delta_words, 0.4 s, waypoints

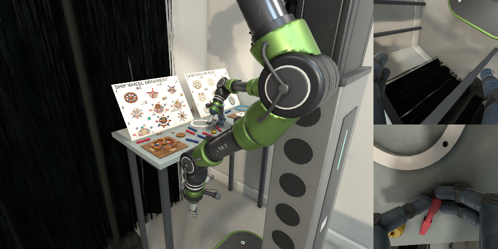R 147 426 1068, -1 100 0, 76 0 65, 6, tips 0 -14 128, 12 8 130, -12 11 130. L 37 517 631, 22 72 66, -41 68 -61, 126, tips 0 75 145, 12 -74 147, -12 -74 147. Base. Camera 1225, -1 35 94, 100 4 0

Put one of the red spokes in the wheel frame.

R left 1 up 16 near 2 ccw 2 close 3t500502500i500500500m500497499 L away 1 tipaway 0 B500500500
